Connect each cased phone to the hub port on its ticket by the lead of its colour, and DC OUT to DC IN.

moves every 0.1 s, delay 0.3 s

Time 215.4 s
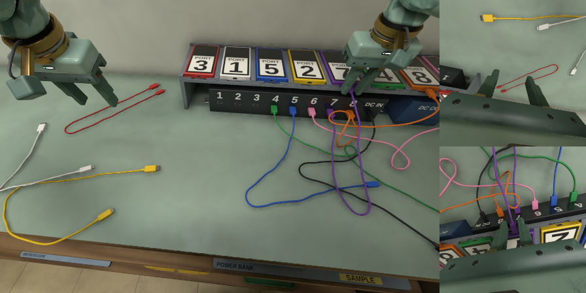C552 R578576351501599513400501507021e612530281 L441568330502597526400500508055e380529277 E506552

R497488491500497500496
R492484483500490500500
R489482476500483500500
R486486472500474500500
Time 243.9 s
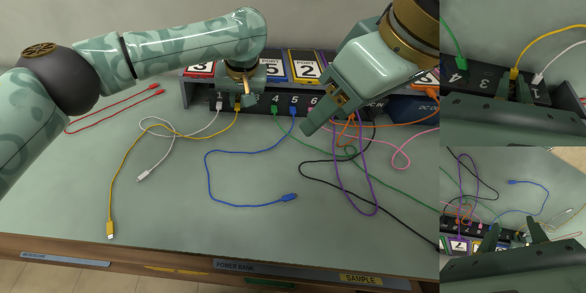C552 R538553302487596523413500450055e615510272 L514593358502596529400500508015e448541309 E506552

hold
hold
hold
hold
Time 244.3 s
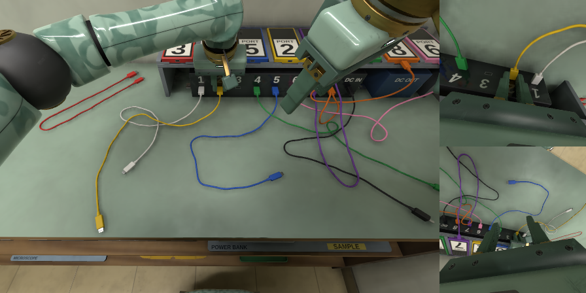C557 R529551307484596521420500440055e609508287 L498591360499596529400500495015e438540302 E498556

hold
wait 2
L499501498499500500511
hold
hold
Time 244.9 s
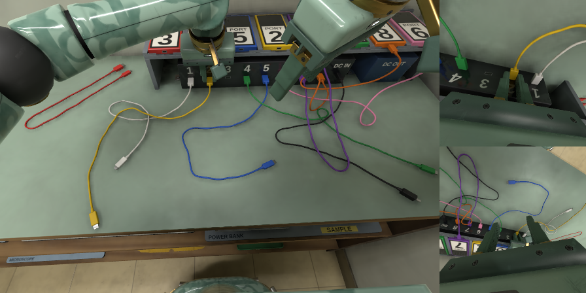C558 R528551308484596521421500438055e608508289 L495591360498596529400500493015e437539301 E497557

hold
L501496498
L502489495
L504477490
L508464484499500500500
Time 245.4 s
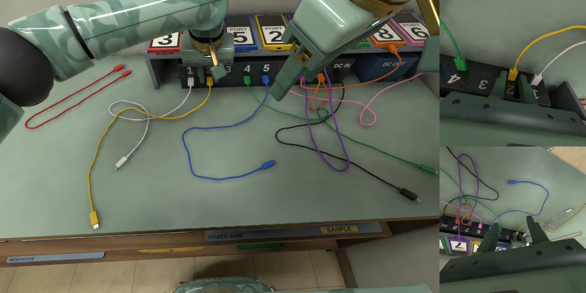C558 R528551308484596521421500438055e608508289 L495591360498596529400500493026e437539301 E497557

L512457479498500500500
L515457476498500500500
L515465478498500500500
L511477485
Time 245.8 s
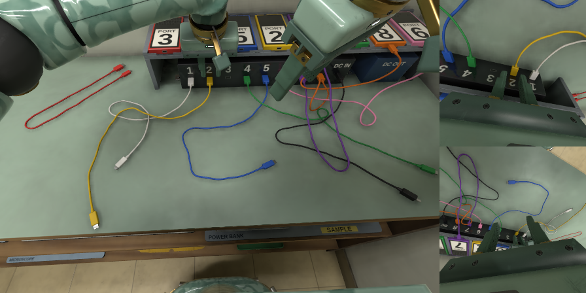C558 R528551308484596521421500438055e608508289 L498579355498596528400500493026e437530301 E497557

L506488492
L502495497
hold
hold
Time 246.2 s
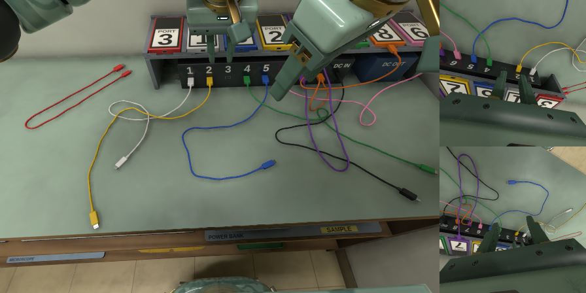C557 R528551308484596521421500438055e608508290 L503567347498597526400500493026e439522301 E497557

L495498501
L487497503500501500500
L473495508501504500500
L462493513502508500500
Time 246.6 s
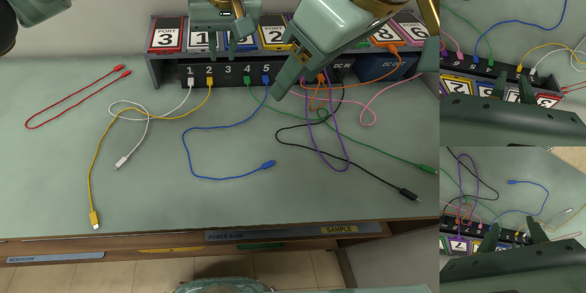C558 R528551308484596521421500438055e608508289 L503566347498597526400500493026e439522300 E497557

L454493515502511500500
L450493517503513500500
L449494518503515500500
L449496517503516500500
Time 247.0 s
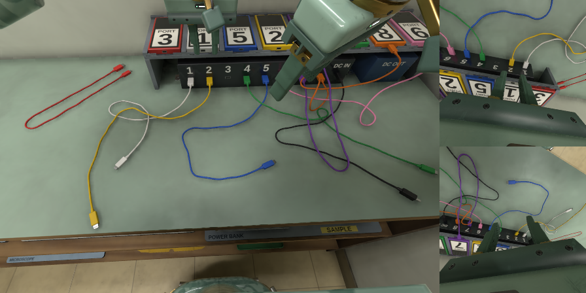C558 R528551308484596521421500438055e608508289 L490564351501596528400500502026e426524299 E497557

L449498518504516499500
L449500518504516499500
L450503518503516499500
L451505519503516499500
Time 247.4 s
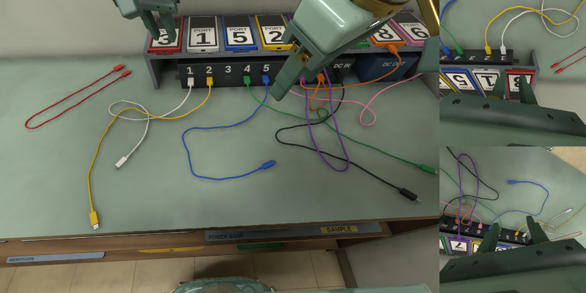C558 R528551308484596521421500438055e608508289 L467561359508595531403500525026e409530294 E497557

L452510519503515499500
L453515518503513499500
L456522518503510499500
L461528518502507499500
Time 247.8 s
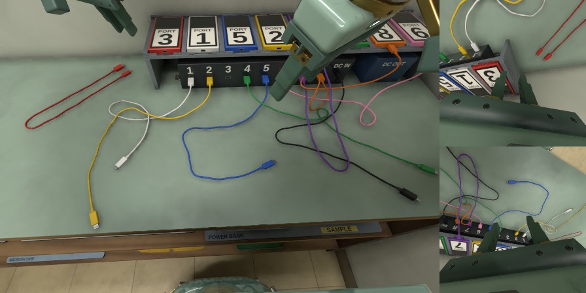C557 R528551308484596521421500438055e608508289 L442564368519593532414501550026e401537289 E497557

L470534516501504500500
L479537513
L488534509
L495527506501500500500
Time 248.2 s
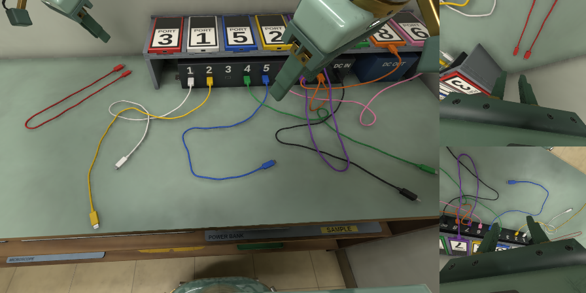C558 R528551308484596521421500438055e608508289 L426574375525592532420501559026e400543289 E497557

L500517503
L501509501
L501503500
hold
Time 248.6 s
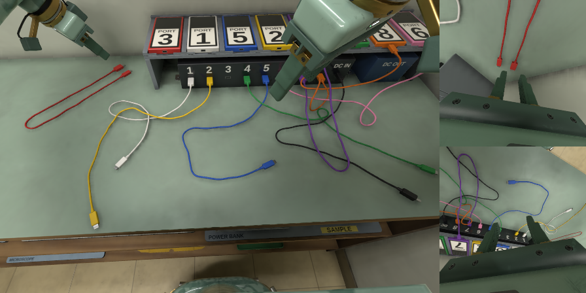C558 R528551308484596521421500438055e608508289 L421589379525591532420501560026e403548289 E497557

hold
hold
L501503501500501500500
L502508503500502500500
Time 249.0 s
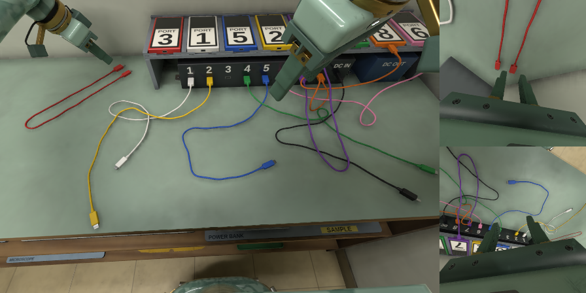C558 R528551308484596521421500438055e608508289 L421590379525591532420500560026e403549289 E497557

L503514506500503500500
L505518507500503500500
L505517507
L504515506501501501500
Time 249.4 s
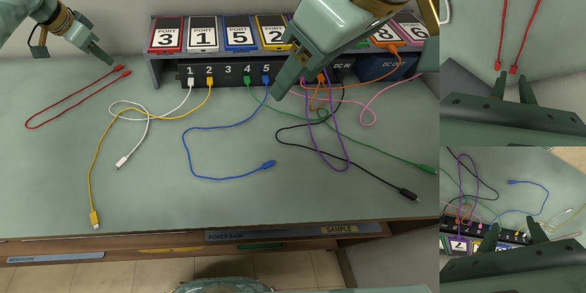C557 R528551308484596521421500438055e608508289 L422593380525591532422500562026e406549291 E497557

L503510504
L502505501500500500500
L501503501
hold
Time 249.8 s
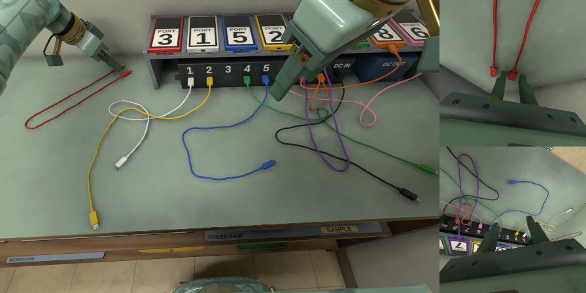C558 R528551308484596521421500438055e608508289 L424600383526591531423500564026e411551293 E497557

L501503500500500500475
hold
hold
hold
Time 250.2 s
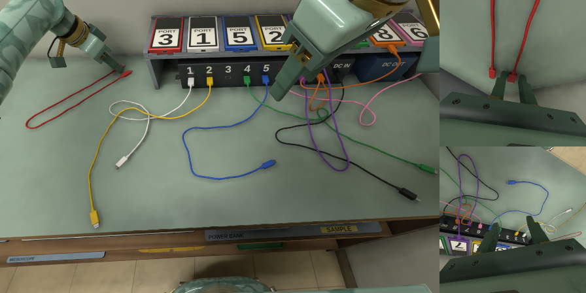C557 R528551308484596521421500438055e608508290 L424600384526592531423500564025e412551294 E497557

hold
hold
L501496499
L502487496
L506470491
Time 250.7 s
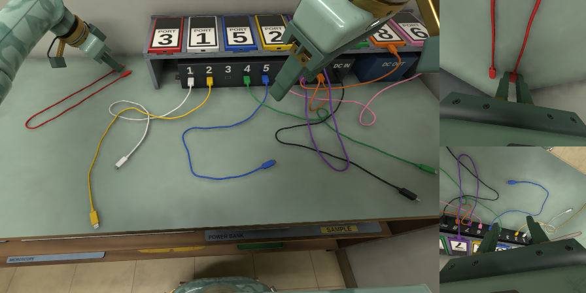C557 R528551308484596521421500438055e608508290 L424600383526591531423500564015e412551294 E497557

L512458486500499500500
L520455482500497500500
L527457480500495500500
L533460478499492500500e489484496
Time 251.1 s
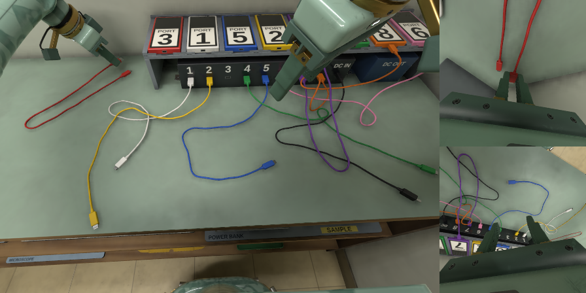C557 R528551308484596521421500438055e608508290 L427589380525591532423499563015e406549291 E497557

L538464477499489500500e495481499
L542468477499487500500
L545472478499486499500
L547477478499485499500
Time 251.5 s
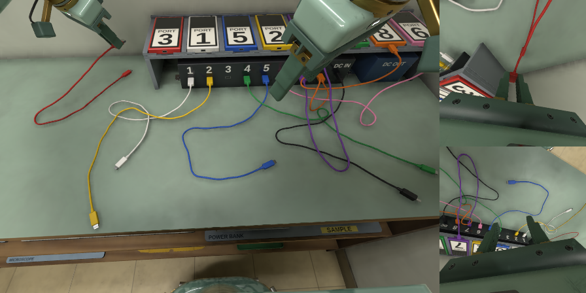C558 R528551308484596521421500438055e608508289 L441572371521591535415499553015e400543289 E497557

L549481478500484500500
L550485478500483500500
L551489479499483500500
L552496480499483500500
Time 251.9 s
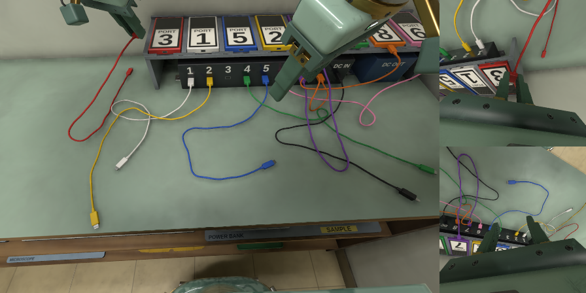C558 R528551308484596521421500438055e608508290 L464561361512591539404499529015e405535292 E497557

L552502482500484500500
L550511484500486499500
L547520487500489499500
L542530492500492499500
